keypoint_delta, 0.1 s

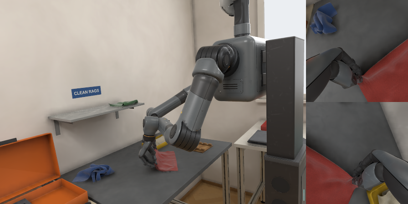R -32 461 1262, 45 89 -2, -89 45 3, 0, tips 15 39 124, 24 51 125, 6 51 125, -13 48 121. L -35 464 1045, 46 89 -1, 88 -46 -4, 0, tips 16 -38 124, 24 -52 125, 6 -50 124, -13 -48 121. Base. Camera 502, -1 13 99, 100 8 0

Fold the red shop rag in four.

R497503501506496499498500500t506531485i499483492m500490495r500500500 L498502500500500500500500500t505467484i499519491m500510495r500500500 B500500500
